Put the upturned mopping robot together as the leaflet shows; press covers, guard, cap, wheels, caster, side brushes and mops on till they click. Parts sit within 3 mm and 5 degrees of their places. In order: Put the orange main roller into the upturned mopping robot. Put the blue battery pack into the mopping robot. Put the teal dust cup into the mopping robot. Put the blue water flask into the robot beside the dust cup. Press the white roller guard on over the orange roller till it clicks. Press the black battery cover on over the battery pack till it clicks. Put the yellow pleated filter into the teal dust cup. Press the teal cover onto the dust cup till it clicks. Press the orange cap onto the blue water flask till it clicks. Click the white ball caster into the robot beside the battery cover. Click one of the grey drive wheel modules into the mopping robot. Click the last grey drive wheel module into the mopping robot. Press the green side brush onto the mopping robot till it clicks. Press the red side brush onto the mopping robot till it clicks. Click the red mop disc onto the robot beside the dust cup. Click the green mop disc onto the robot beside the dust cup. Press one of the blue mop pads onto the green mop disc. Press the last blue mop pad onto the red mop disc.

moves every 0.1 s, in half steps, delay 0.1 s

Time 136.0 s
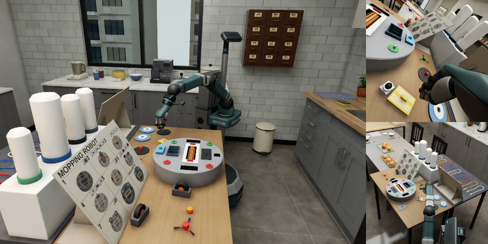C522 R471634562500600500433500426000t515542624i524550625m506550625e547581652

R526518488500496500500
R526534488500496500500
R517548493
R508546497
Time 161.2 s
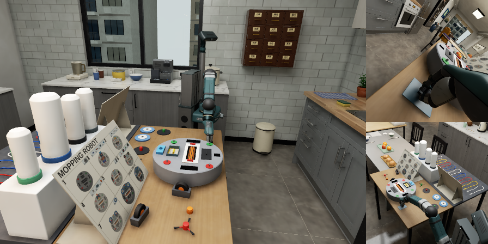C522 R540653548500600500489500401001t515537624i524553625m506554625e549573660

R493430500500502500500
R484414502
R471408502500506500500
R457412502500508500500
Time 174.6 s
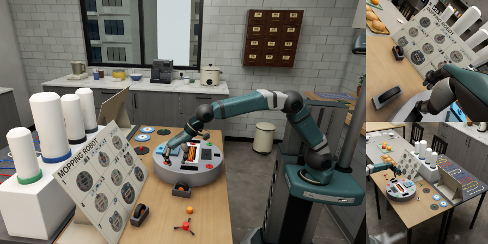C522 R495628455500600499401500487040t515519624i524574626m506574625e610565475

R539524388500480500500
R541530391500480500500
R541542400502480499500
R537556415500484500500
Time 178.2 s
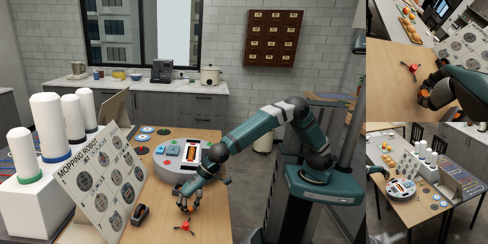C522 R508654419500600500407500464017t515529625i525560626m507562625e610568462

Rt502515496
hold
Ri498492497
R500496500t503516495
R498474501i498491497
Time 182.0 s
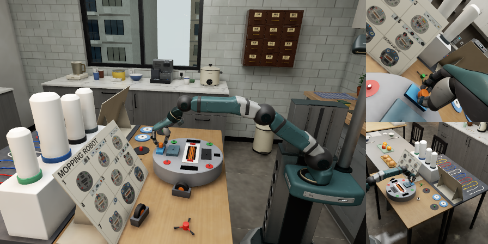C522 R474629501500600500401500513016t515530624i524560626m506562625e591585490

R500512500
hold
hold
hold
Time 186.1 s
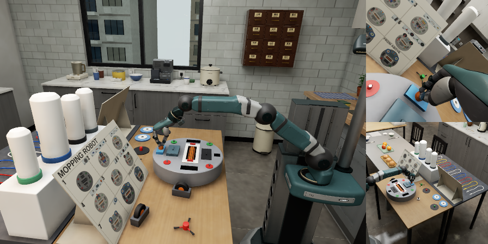C522 R475628501498600500401498513000t515540624i524552626m506551624e592584490

R494528501t501509497i498494498
R496516500t501510497i498494498m499497499
R496504500t501511496i498493497m499496498
R496494502t501512496
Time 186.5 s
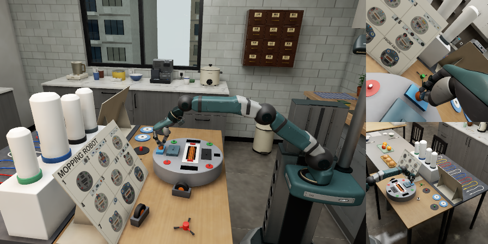C522 R475628501499600500401499513000t515540624i524552626m506548624e591585490

R498492501i498493497
Rt501508497i498495498m500498499
Rt501508497m500497498
Rt501509496i498495498m500496498
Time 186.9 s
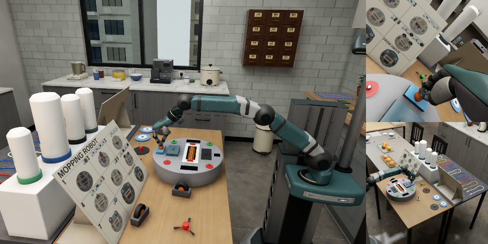C522 R474627501500600500401500513000t516543623i524550625m506549624e591585490

R501500502t501510496
R501494515t500503499i500501500m500502500
R503490532500504500500t500488501i501513501m501515501
R510492558500508500500t500477501i502522501m501523501
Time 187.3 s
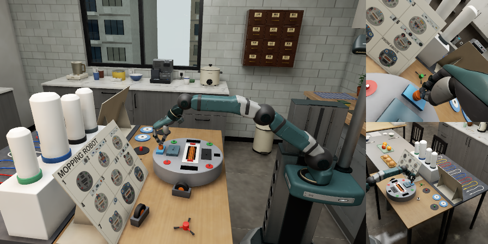C522 R474627503500600500401500513000t516542623i524552625m506550624e591585491

R515496582500512500500t499477501i500521500m500523501
R520502595500516500500i499514500
R521506602500516500500
R526510603500516500500t500498500i500502500
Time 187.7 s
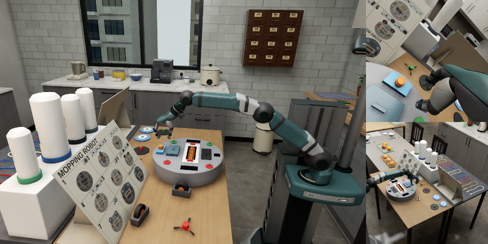C522 R477626517500600500402500521038t515521624i524573626m507574625e592585496

R530514602500516500500
R532522601500516500500
R533530595500514500500
R531542581500512500500
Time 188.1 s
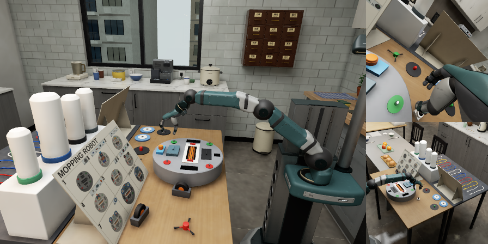C522 R483630540500600500406500534042t515519624i524575626m506576625e595584504

R526552563500510500500
R516550539
R507542519
R503524505500500500500
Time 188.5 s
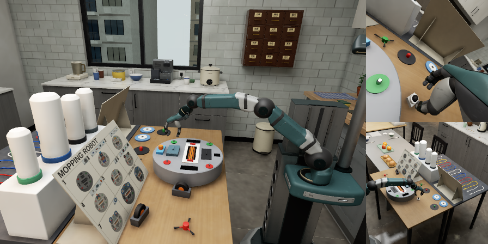C522 R488639551500600500408500539042t515519624i524575626m506576625e597583508

R501510502
hold
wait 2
R499512498
R499524498
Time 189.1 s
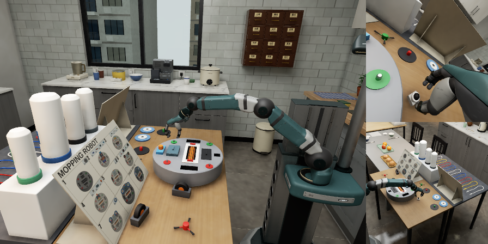C522 R488642551500600500408500539042t515519624i524575626m506576625e597584509

R499532498
R499532498t500505500i500494500m500495500
R500526500
R500520500t500505500i500494500m500495500
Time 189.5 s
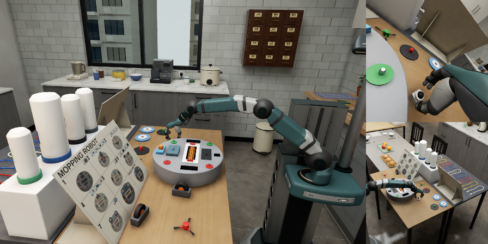C522 R488648551500600500408500539040t515519624i524574626m506575625e596584509

R500512500t500504500i500494500m500495500
Rt500503500i500494500m500495500
Rt500503500i500494500m500495500
Rt500504500i500494500m500495500
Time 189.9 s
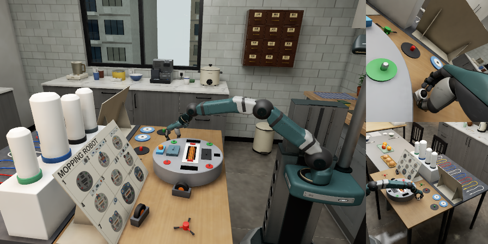C522 R488651551500600500408500539027t515525624i524566626m506568625e596585509

Rt500504500i500494500m500495500
Rt500499500i500499500m500495500
Rm500495500
Rt501505499i499496499m500499499
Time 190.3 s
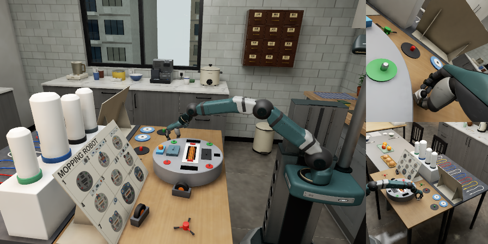C522 R488651551500600500408500539020t515526625i524561626m506562626e596585509

Rt501513497i499492498m500497498
Rt501514497
Rt501514497i499492498m500496498
Rt501514497m500495498
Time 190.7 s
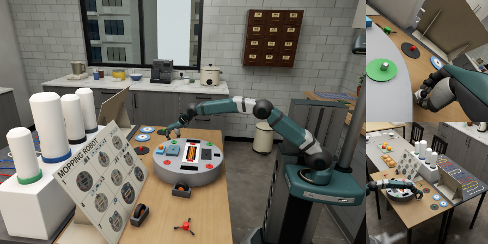C522 R488651551500600500408500539018t515527624i524560626m506561625e596585509

Ri498491497
Rt502514496m499494498
hold
Rt502515496
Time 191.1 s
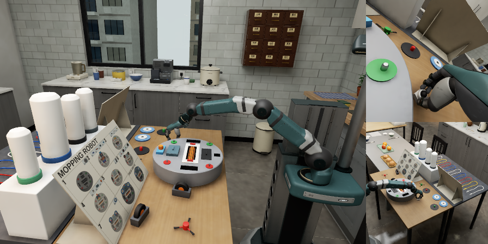C522 R488651551500600500408500539018t514528624i525560626m506561625e596585509

hold
Rt503516496i498491497
Rm500494497
hold
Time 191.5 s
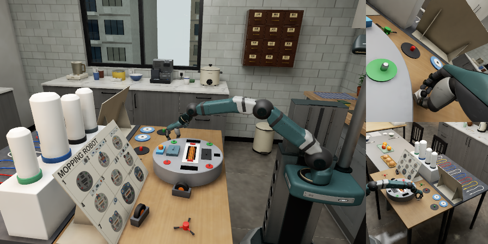C522 R488651551500600500408500539017t515528624i524560626m506561625e596585509

Rt502517495i498490496
R500498500
R500482500
R500462500t503518494m500494497
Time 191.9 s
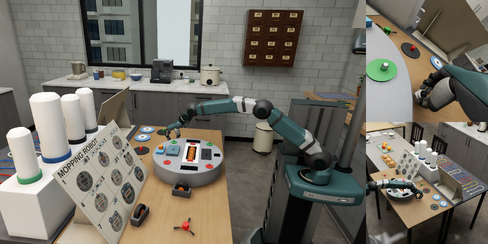C522 R488650551500600500408500539017t515528624i525559626m506561625e596585509

R503444501t503519494
R503438501i497489496m500493497
R500442500
R500452500
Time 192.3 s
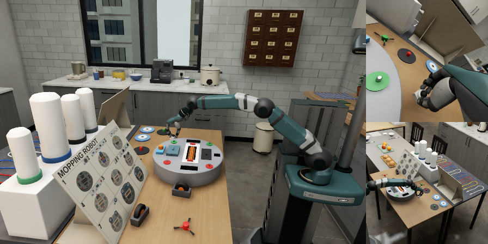C522 R488639551500600500408500539017t515529624i524560626m506561625e597583508

R500472500
hold
hold
hold
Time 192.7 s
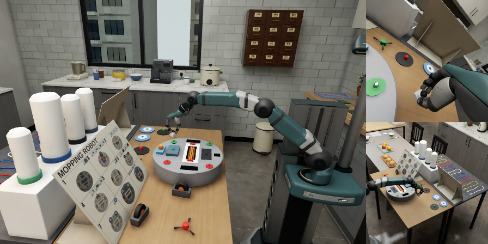C522 R488634551500600500408500539017t515529624i524560626m506561625e597583508

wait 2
B493500502
B481500504
B468500508
B456500511
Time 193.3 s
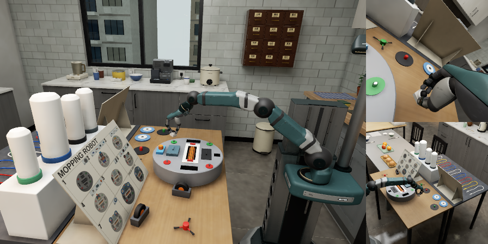C522 R488634553500600500408500539017t515529624i524560626m506561625e598583511

B446499514
B439499515
B436499515
B434499515
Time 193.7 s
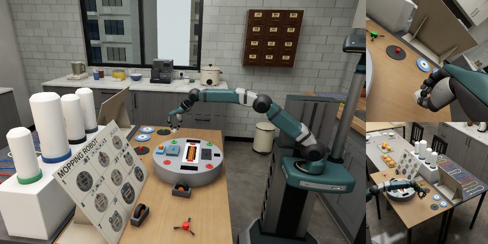C522 R490634568500600500406500535017t515529624i524560626m506561625e601583529

B437499515
B442499513
B450499512
B461500509
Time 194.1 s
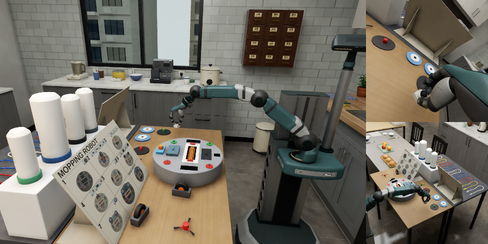C522 R492634586500600500405500531017t515529624i524560626m506561625e605583552

B474500505
B487500503
hold
hold
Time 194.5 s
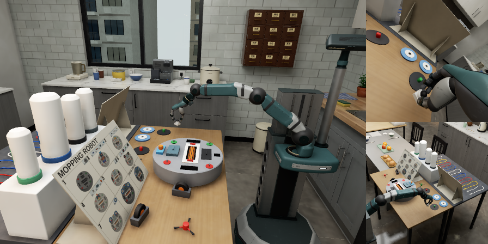C522 R493634594500600500404500529017t515529624i524560626m506561625e606583563

hold
hold
R502484484500498500500
R504470462500496500500
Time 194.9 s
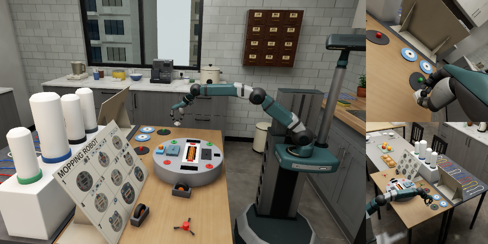C522 R493634594500600500404500529017t515529624i524560626m506561625e606583563

R510466436500492500500
R514474415499488498500
R517478401499486498500m500494498
R521482395499486498500
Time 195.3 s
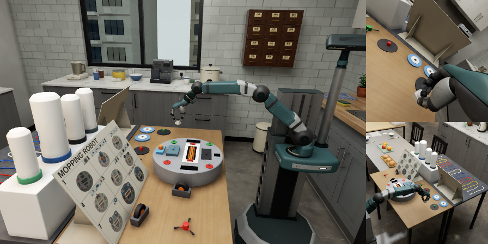C522 R495628582500600500403500524017t515529624i524560626m506561625e610578558

R526486396497486499500
R530488394497486499500
R532490395499484498500
R535492396499484498500
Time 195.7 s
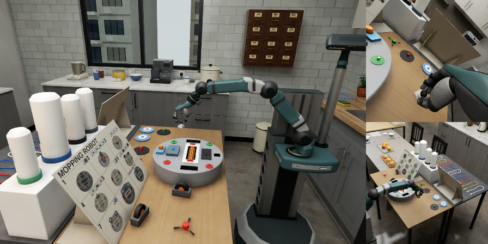C522 R500625561501600499401501514017t515529624i524560626m506561625e616570550

R538494395497484499500
R543494395497486499500
R547494400497484499500
R551496401499484498500
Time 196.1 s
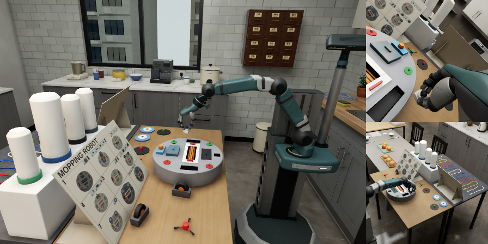C522 R508624540501600498400501503017t515529624i524560626m506561625e624564543

R554496402499484496500
R557496405499484496500
R561498408499484498500
R565498408499484498500
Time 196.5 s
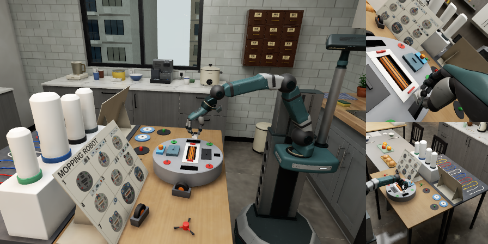C522 R519623521503600498400503491017t515529624i524560626m506561625e633559538

R568498411499484498500
R570498415499484498500
R570502421499484498500
R564506432499486498500
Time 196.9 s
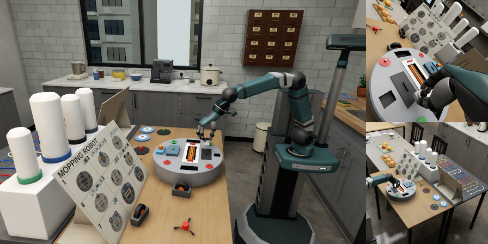C522 R533623503504600498402503479017t515529624i524560626m506561625e643555536

R546516452499490498500
R527524470499494498500
R511522485
R504514494
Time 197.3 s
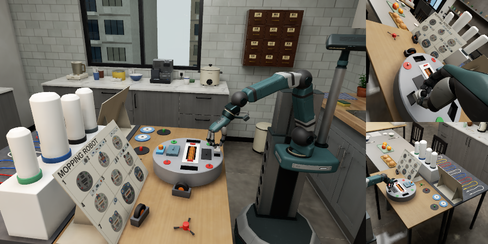C522 R542625494505600498404504472017t515529624i524560626m506561625e648553535

R501508497
R499504498
R500502500
hold
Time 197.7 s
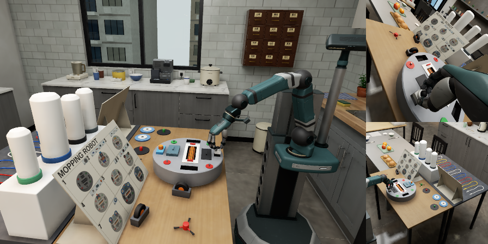C522 R543628493505600498404504471017t515529624i524560626m506561625e648553535

hold
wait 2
R500504500500498500500
R500508500503498501500
R500512500
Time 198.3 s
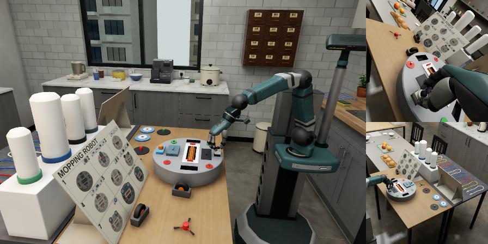C522 R543629493505600498405504471017t515529624i524560626m506561625e648553535

R500512500
R500512500500500500500
R500512500
hold
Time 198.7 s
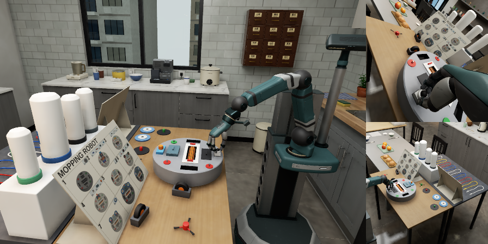C522 R543631493505600499405504470017t515529624i524560626m506561625e647553534

hold
hold
R500506500500498500500t503526491i497484494m499490496
R500510500t504531488i497482493m499488495
R500512500t504532487i497481492m499487494
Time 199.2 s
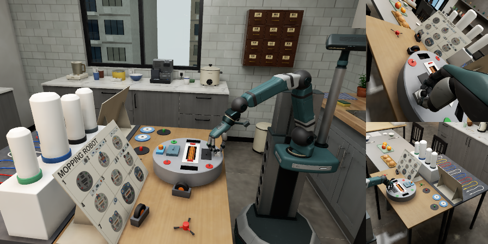C522 R543632493504600499405504470017t515529624i524560626m506561625e647553534

R502514499t503522491i497486494m500488494
R500524500t502515494i497488495m500489495
R500534500t502512496i497493498m500492497
R501542502t501509497i498495499m500494498
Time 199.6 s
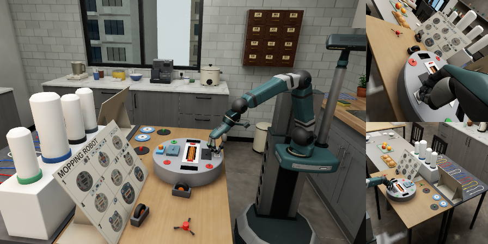C522 R543633493503600498405503469002t515538622i524553624m506557624e647553534

R503550501t501504499i499498500m500497499
R501550502t500499500i499500500m500500501
R501548502
R501538502
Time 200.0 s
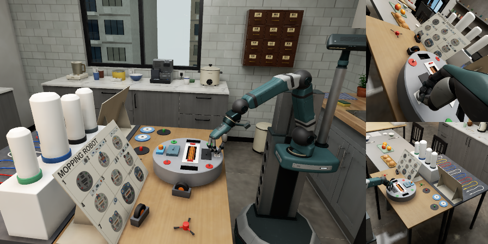C522 R543633492502600498405501470004t515536622i523552624m506557624e646553534

R501528502
R501520502m501500500
R501514502t500499500i500501500m500501500
Rt500497500i500503500m500503500
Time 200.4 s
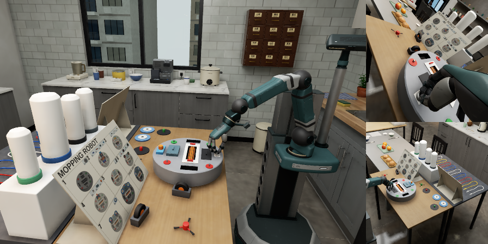C522 R543633492503600498405502469005t515535622i523552624m506557624e647554534

R501514502t500494500i500505500m500505500
Rt501485502i502520501m500515501
Rt501483502i502524502m500518502
Rt501492502i501526502m501519502
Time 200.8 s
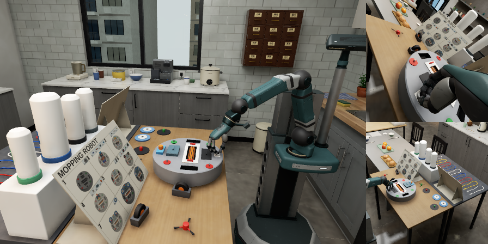C522 R543634492504600499405503469014t515529622i523556622m506560623e647554534

R498502501t500501501i500508501m501504501
R499482498501498502500i499496501m501501502
R493464494503494503500i500493501m500497501
R479464480507486506500m500497500
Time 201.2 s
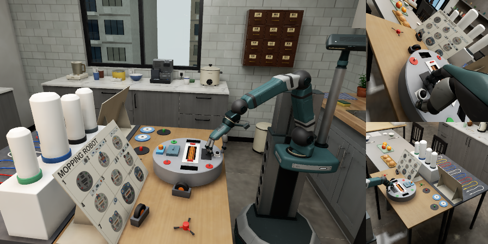C522 R543634493504600499405504469038t515522624i524576625m507574625e647554534

R467478466511476511500m500497500
R457492455513470516500
R458494452514468518500
R458496452514468518500
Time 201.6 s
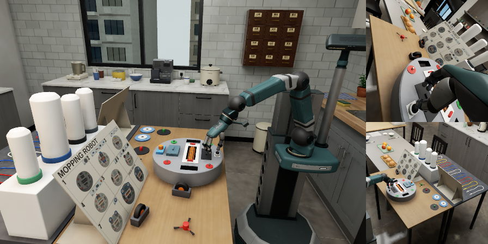C522 R538628488498600505409501458033t515523624i524571626m507571625e643555532

R459498449514470518500
R458500448514470520500
R461500449514470520500
R460502447514470520500
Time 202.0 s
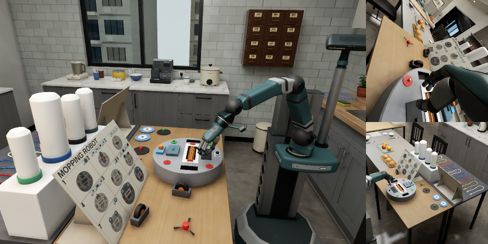C522 R527627477481597514423494436033t515523624i524571626m507570625e636559527

R460502447514470520500
R462502446515472522500
R464502445515472522500
R464504445515472522500
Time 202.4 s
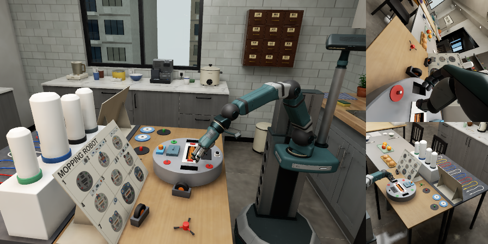C522 R518628466464591519440493420033t515523624i524571626m507570625e629564521

R463506444515472522500
R462508442516472524500
R464510441516474524500
R467514444515476522500
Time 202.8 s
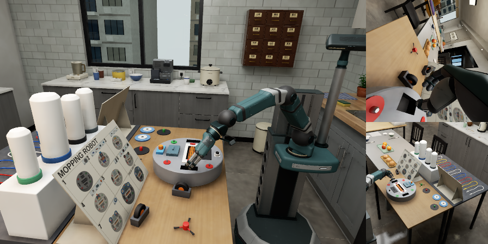C522 R509628455447582520458495409033t515523624i524571626m507570625e623571515

R470518450514478520500
R479524463511484517500
R489530476506490510500
R496520489
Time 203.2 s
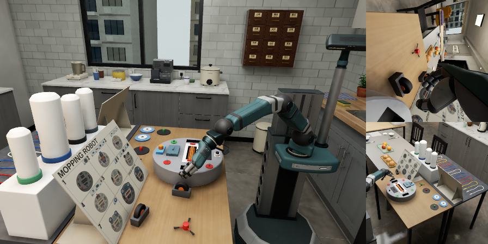C522 R502632445433572519473500404033t515523624i524571626m507570625e617578510

hold
hold
R502500499
hold
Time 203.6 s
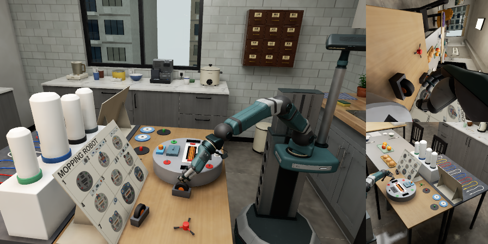C522 R502634444431570518475500403033t515523624i524571626m507570625e616579509

hold
hold
R502512499
R501526497
R501532497
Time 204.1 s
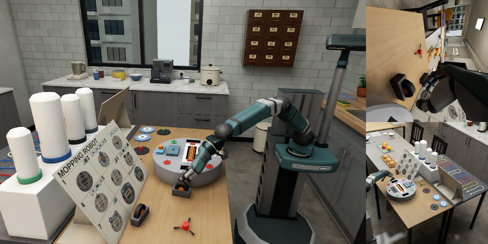C522 R502635443431570518475500403033t515523624i524571626m507570625e616579509

R499532498
R502532499
R500530500t500505500i500494500m500494500
R500524500
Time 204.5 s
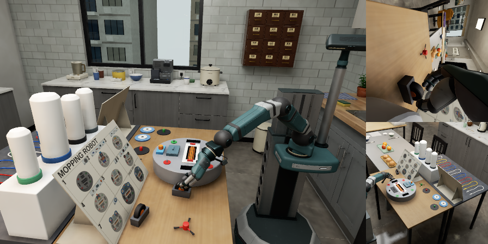C522 R502642443431570518475500403033t515523624i524571626m507570625e615581508

R500518500t500505500i500493500m500494500
Rt500504500i500494500m500494500
Rt500504500i500494500m500494500
R500500500t500504500i500493500m500494500
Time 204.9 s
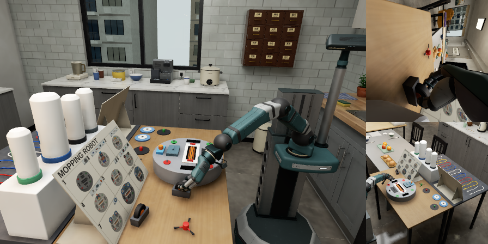C522 R502646443431570518475500403018t515529624i524562626m507562626e615582507

Rt499500500i500493500m500499500
Rt500506498i499496498m499497498
Rt501517495i498493497m499493496
Rt503527490i497490495m499489494
